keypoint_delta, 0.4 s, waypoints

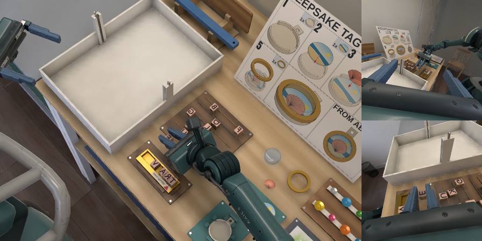R -11 1021 469, -56 56 61, 74 -1 68, 19. L -288 848 574, 94 7 -34, -34 1 -94, 110. Base. Camera 1092, 2 89 45, 100 -2 0

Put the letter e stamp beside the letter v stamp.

R452509464513500513486500487 B500500500
